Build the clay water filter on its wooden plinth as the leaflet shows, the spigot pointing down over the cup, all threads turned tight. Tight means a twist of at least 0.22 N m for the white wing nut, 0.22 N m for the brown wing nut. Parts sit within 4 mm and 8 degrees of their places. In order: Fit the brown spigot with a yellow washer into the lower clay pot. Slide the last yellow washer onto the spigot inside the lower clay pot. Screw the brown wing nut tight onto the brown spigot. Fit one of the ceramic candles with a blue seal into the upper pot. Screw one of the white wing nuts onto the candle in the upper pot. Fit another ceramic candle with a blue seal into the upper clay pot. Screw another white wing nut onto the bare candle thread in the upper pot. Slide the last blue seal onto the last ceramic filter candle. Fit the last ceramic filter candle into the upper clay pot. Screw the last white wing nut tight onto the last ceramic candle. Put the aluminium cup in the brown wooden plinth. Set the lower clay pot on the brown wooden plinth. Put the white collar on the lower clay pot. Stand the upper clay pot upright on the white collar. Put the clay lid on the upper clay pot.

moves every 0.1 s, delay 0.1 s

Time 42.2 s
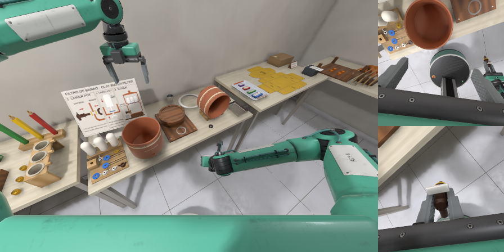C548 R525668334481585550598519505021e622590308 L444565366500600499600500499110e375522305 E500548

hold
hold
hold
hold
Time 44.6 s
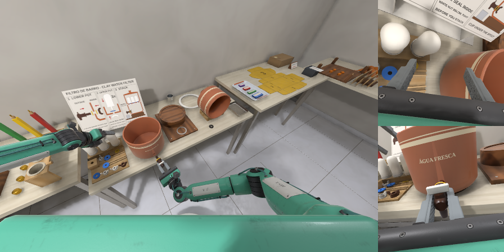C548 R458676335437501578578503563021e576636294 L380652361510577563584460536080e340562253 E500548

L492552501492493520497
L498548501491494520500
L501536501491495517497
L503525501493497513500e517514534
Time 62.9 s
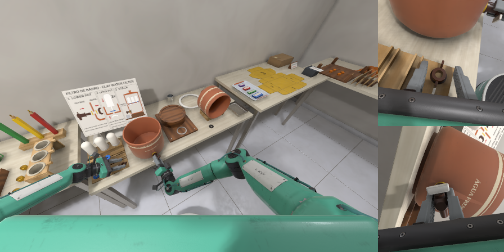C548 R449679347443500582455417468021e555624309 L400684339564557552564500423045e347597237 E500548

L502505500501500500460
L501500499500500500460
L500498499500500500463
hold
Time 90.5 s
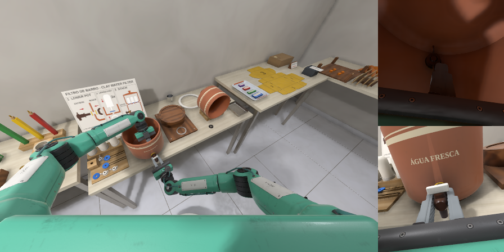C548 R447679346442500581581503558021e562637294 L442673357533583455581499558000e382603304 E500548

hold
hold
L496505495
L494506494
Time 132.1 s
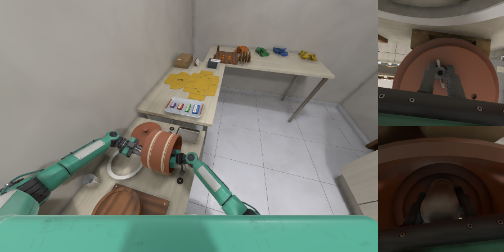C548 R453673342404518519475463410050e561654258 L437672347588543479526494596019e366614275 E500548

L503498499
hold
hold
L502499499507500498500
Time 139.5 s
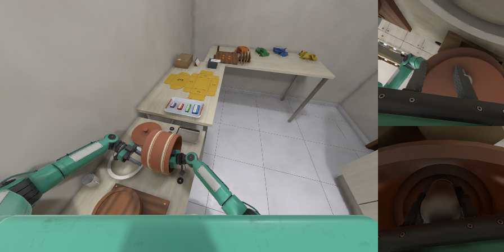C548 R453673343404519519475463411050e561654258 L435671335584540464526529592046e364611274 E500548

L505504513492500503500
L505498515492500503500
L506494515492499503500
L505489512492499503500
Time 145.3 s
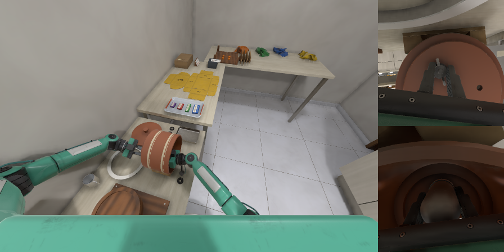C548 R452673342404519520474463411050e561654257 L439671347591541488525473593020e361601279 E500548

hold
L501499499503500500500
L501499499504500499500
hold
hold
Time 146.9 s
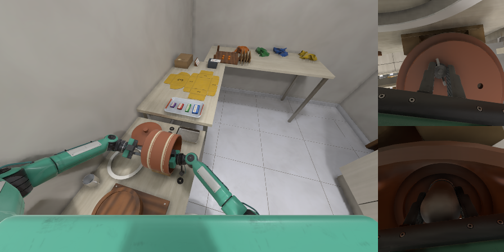C548 R452673342404519521474464411051e561654257 L439671347591540489524469592020e360602278 E500548

hold
hold
hold
hold
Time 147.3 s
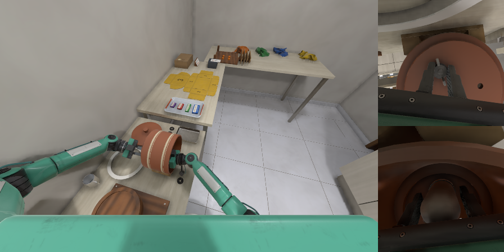C548 R452673342404519521474464411064e561654257 L439671347591540489525468592032e360602278 E500548

R511499496 L493498502501501500500
R527499492 L481498506502503500500
R541497489501497498500 L482493516506508501500
R547492488502493495500 L493486528512514504500
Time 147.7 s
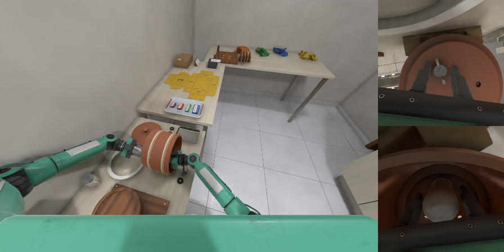C548 R455673341404519521474464411064e565655255 L437671347591540489525467591035e361602278 E500548

R545483493503488491500 L504478539515516508500
R540472501506484487500 L509472543516514512500e518482539
R535464506508481484500 L512466539515512513500
R533461509508481482500 L513460534515510513500
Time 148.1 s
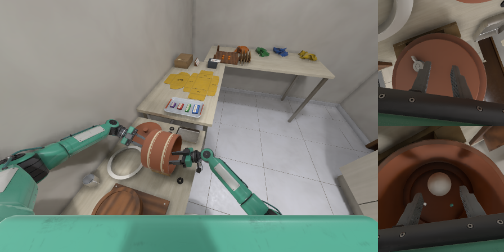C548 R474668338404528510482469407064e583652260 L434665361585549480545455578035e367598292 E500548

R532462510508482481500 L515456526515509513500
R530466510509483481500 L517452519515508513500
R529470510510485480500 L519450513514508512500e501469514
R528472511511487479500 L519449508514508512500e501468513
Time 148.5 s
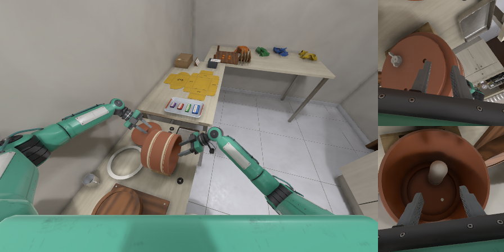C548 R487653342415552490501483401064e595640281 L440648374570569481564451559035e369586300 E500548

R529470512512487479500 L520448503515508512500e501468512
R530466512513487480500 L520448499515508513500
R531463514513488481500 L520451495516509514500
R533459515513488481500 L522452491517511514500
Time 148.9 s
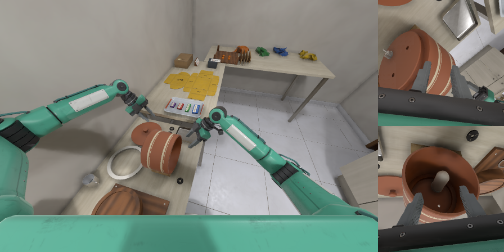C548 R501638348441579487520499402064e600625298 L449624377552585492581454537035e368572304 E500548

R531462514512488482500 L522455489517512514500
R526467513510490484500 L522456488517511515500
R517478508506493489500 L521458490517509513500e510472511
R508489503503497495500 L519461493515508510500e510474509
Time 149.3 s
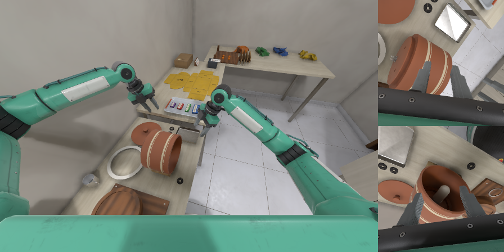C548 R512624354463593493535508407064e603609310 L456607374535594507592465515035e370560307 E500548

L513472496509505507500
R500500499
L501498499
hold
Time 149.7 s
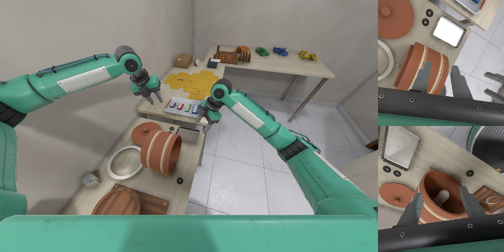C548 R515620356470595496540509409064e603606312 L463594372523595521597477501035e372552310 E500548

hold
L500498499501500500500
hold
R500500498 L501499499
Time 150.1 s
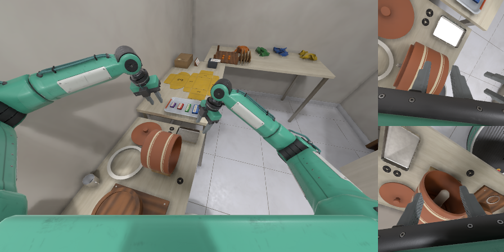C548 R515620355470595496540509409064e603606312 L463594371523595521597476501035e373552310 E500548

hold
hold
hold
B499500502
B498501507
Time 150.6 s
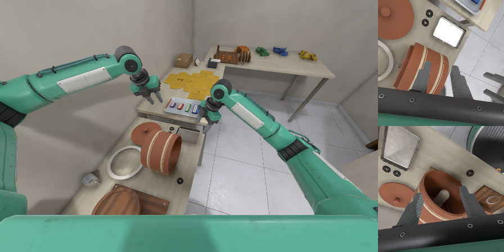C548 R515620355470595496540509409064e603606312 L463594372523595521597476501035e373552310 E500548

B495501514
L499499498 B492502520
B490503527
B488504534
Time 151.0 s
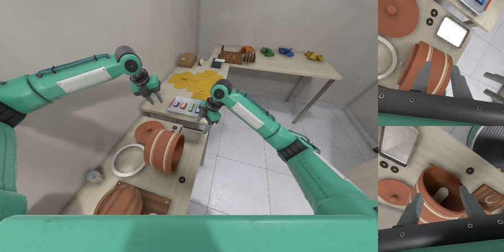C548 R515620355470595496540509409064e603606311 L463594371523595521597477501035e372552309 E500548

B485504540
B483504547
B481505552
B479505558
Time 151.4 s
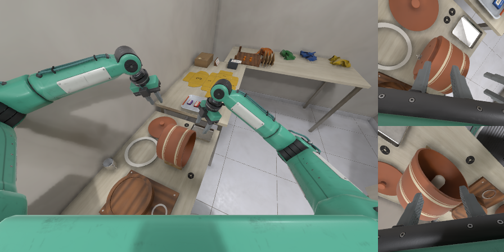C548 R515620355470595496540508409064e601606312 L463594371523595521597476501035e370552306 E500548

B477505563
B475506568
B474507571
B472506575
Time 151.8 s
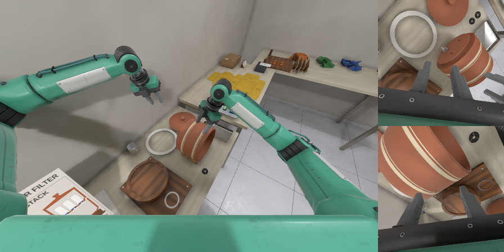C548 R515620355470595496540508409064e603606311 L463594371523595521597476501035e372552309 E500548

B471506578
B470507582
B470507584
B469506584
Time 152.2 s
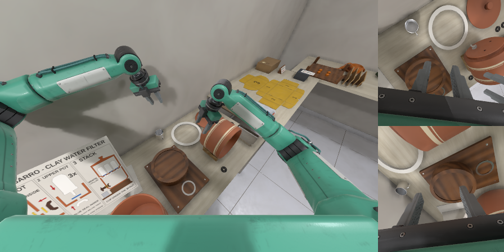C548 R515620355470595496540508409064e603606311 L463594371523595521597476501035e372552309 E500548

B468507586
B469507586
B469507585
B469507584
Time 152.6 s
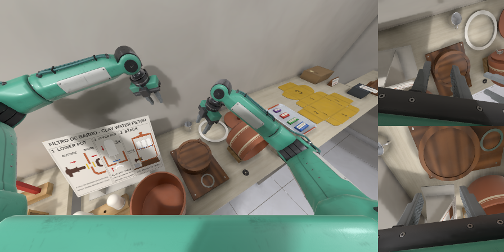C548 R515620355470595496540508409064e603606312 L463594371523595521597476501035e373552310 E500548

B469507583
B470506582
B471506578
B473506576
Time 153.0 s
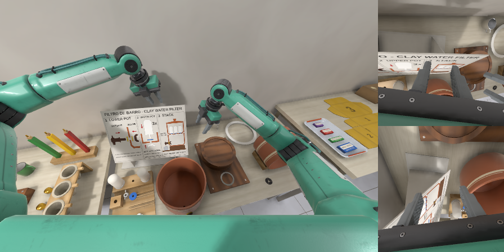C548 R515620355470595496540508409064e604606312 L463594371523595521597476501035e373552310 E500548

B474506571
B475506568
B477506564
B479505558
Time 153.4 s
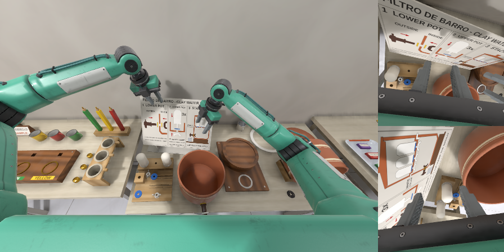C548 R515620355470595496540508409064e600606313 L463594372523595521597476501035e370552305 E500548

B481505553
B483504548
B485504542
B487503534
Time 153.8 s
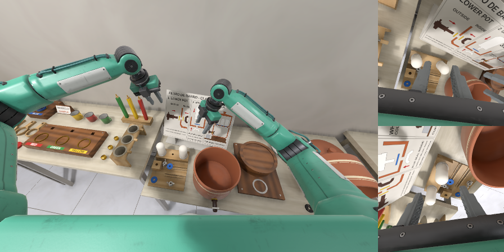C548 R515620355470595496540509409064e603606312 L463594372523595521597476501035e373552310 E500548

B489503528
B492502522
B495502515
B497501508
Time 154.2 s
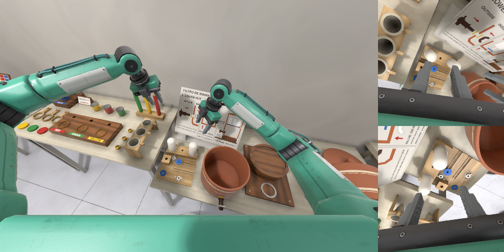C548 R515620355470595496540509409064e602606312 L463594372523595521597476501035e372552309 E500548

hold
hold
hold
hold
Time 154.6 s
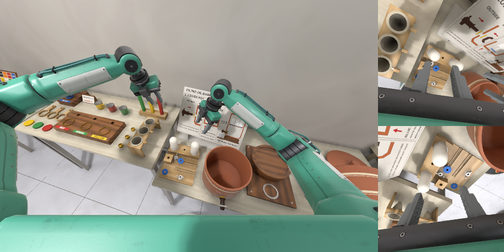C548 R515620355470595496540509409064e603606312 L463594372523595521597476501035e373552310 E500548

hold
R485512504504497499500 L482498497502501501500
R470526510507494496500 L463498495505502502500
R458534512508492491500 L449501488505503503500
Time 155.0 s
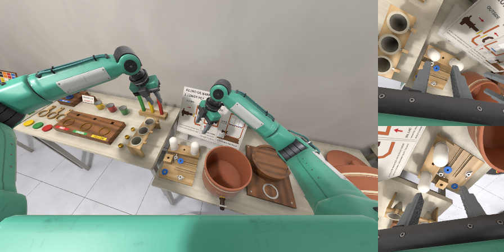C548 R515621356470595496540509409064e601606312 L462594371523595522597477501035e371552308 E500548

R455535513508490487500 L446504480505504504500
R454536512508489485500 L446507476504504504500e466502456
R455535512508490483500e442490518 L448509474504504504500
R458532511507491483500 L451511474504504504500
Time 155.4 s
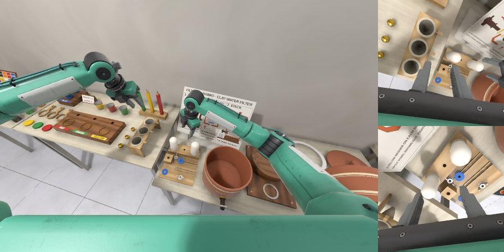C548 R495637362487599505556511418064e583606319 L438595365519594528598482493035e356553291 E500548

R461528510506491484500 L450512475504504504500
R469523507504493486500 L449514476504504504500
R478514505503495490500 L449513476504504504500
R490506502502497495500 L451513475504503504500
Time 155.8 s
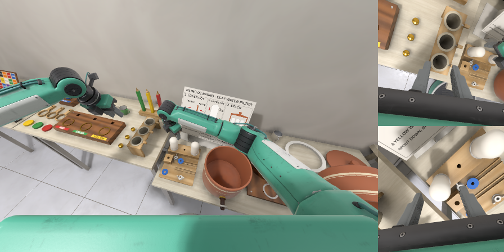C548 R479651366510599512567502426064e559602323 L416601354516593533598488487035e345556268 E500548

L451513474504503505500
R502499499 L453512475504503505500
L455512477504502505500
L461511481503502504500
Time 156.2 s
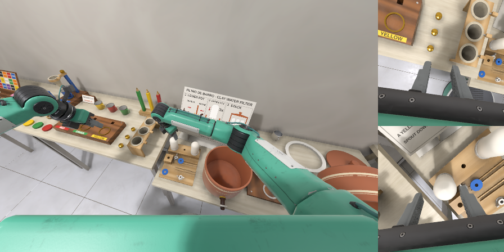C548 R476653367514598514569500428064e554602323 L395607344512591539598495481035e339557244 E500548

L469508485502502503500
L483504491
hold
hold
